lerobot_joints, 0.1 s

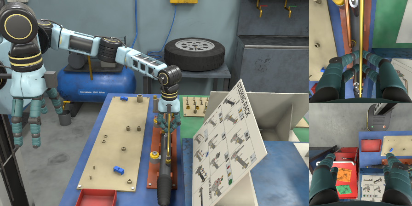R joints 30 120 -5 123 -52 97 116, 308 -362 411, 0 0 -100, 0 100 0, 112, tips 19 -66 131, 19 66 131, -19 66 131, -19 -66 131. L joints 75 11 -81 51 -105 84 40, 590 85 121, 1 0 -100, 100 0 1, 0, tips 19 7 130, 19 -6 130, -19 -7 130, -19 7 130. Torso joints 865. Base. Camera 594 -893 757, -5 88 -47, 100 6 0
{"right_j1.pos": 29.9, "right_j2.pos": 120.3, "right_j3.pos": -4.6, "right_j4.pos": 123.3, "right_j5.pos": -52.3, "right_j6.pos": 97.1, "right_j7.pos": 116.4, "right_grip.pos": 100, "right_thumb_x.pos": 18.6, "right_thumb_y.pos": -65.8, "right_thumb_z.pos": 131.2, "right_index_x.pos": 18.6, "right_index_y.pos": 65.7, "right_index_z.pos": 131.2, "right_middle_x.pos": -18.6, "right_middle_y.pos": 65.7, "right_middle_z.pos": 131.2, "right_ring_x.pos": -18.6, "right_ring_y.pos": -65.7, "right_ring_z.pos": 131.2, "left_j1.pos": 74.8, "left_j2.pos": 10.6, "left_j3.pos": -81.5, "left_j4.pos": 50.8, "left_j5.pos": -105.3, "left_j6.pos": 84.4, "left_j7.pos": 40.1, "left_grip.pos": 0, "left_thumb_x.pos": 18.6, "left_thumb_y.pos": 7.0, "left_thumb_z.pos": 130.4, "left_index_x.pos": 18.6, "left_index_y.pos": -6.0, "left_index_z.pos": 129.8, "left_middle_x.pos": -18.6, "left_middle_y.pos": -7.2, "left_middle_z.pos": 129.7, "left_ring_x.pos": -18.6, "left_ring_y.pos": 7.0, "left_ring_z.pos": 129.7, "t1.pos": 864.7, "forward.pos": 0.0, "left.pos": 0.0, "turn_left.pos": 0.0}

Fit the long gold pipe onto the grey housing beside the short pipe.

{"right_j1.pos": 29.9, "right_j2.pos": 120.3, "right_j3.pos": -4.6, "right_j4.pos": 123.3, "right_j5.pos": -52.4, "right_j6.pos": 97.1, "right_j7.pos": 116.3, "right_grip.pos": 100, "right_thumb_x.pos": 18.6, "right_thumb_y.pos": -65.8, "right_thumb_z.pos": 131.2, "right_index_x.pos": 18.6, "right_index_y.pos": 65.7, "right_index_z.pos": 131.2, "right_middle_x.pos": -18.6, "right_middle_y.pos": 65.7, "right_middle_z.pos": 131.2, "right_ring_x.pos": -18.6, "right_ring_y.pos": -65.7, "right_ring_z.pos": 131.2, "left_j1.pos": 74.9, "left_j2.pos": 10.6, "left_j3.pos": -81.5, "left_j4.pos": 50.9, "left_j5.pos": -105.3, "left_j6.pos": 84.4, "left_j7.pos": 40.1, "left_grip.pos": 3, "left_thumb_x.pos": 18.6, "left_thumb_y.pos": 9.9, "left_thumb_z.pos": 130.9, "left_index_x.pos": 18.6, "left_index_y.pos": -9.6, "left_index_z.pos": 130.9, "left_middle_x.pos": -18.6, "left_middle_y.pos": -9.6, "left_middle_z.pos": 131.3, "left_ring_x.pos": -18.6, "left_ring_y.pos": 10.0, "left_ring_z.pos": 131.2, "t1.pos": 864.7, "forward.pos": 0.0, "left.pos": 0.0, "turn_left.pos": 0.0}
